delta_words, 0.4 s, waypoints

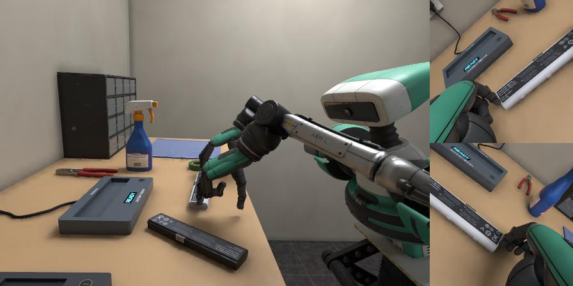R 28 249 743, -2 100 -8, -100 -3 -9, 74, tips 15 2 125, 21 90 126, 4 92 125, -12 92 122, -27 94 108. L 23 249 520, 2 100 8, 99 -1 -16, 51, tips 15 -2 124, 14 -92 126, 6 -44 75, -10 -40 66, -21 -39 59. Camera 278, 1 22 98, 100 -5 0

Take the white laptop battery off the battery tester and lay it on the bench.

R right 3 down 1 near 8 tipnear 1 ccw 3 open 2t500500500i513505500m500500500r500500500l500500500 L right 3 down 1 away 9 tipaway 1 cw 3 open 1t500500500i512498501m499500500r500500500l500500500
